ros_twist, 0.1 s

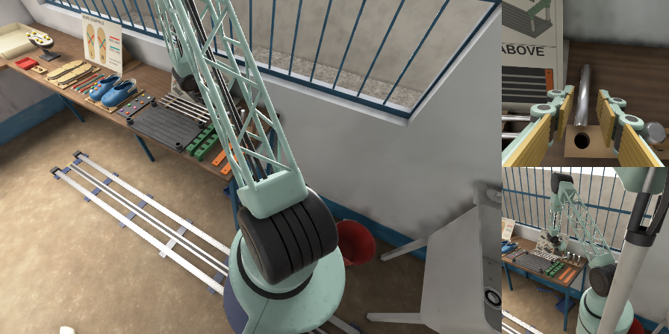R 602 -597 110, -6 -61 -79, -100 10 0, 36. Base. Camera 15 148 843, 29 -50 -81, -86 -50 0

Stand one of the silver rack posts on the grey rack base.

twist: {linear: {x: -0.001, y: -0.025, z: -0.133}, angular: {x: 0.00, y: 0.00, z: 0.00}}
gripper: {position: 0.036}
cmd_vel: {linear: {x: 0.000, y: 0.000}, angular: {z: 0.00}}
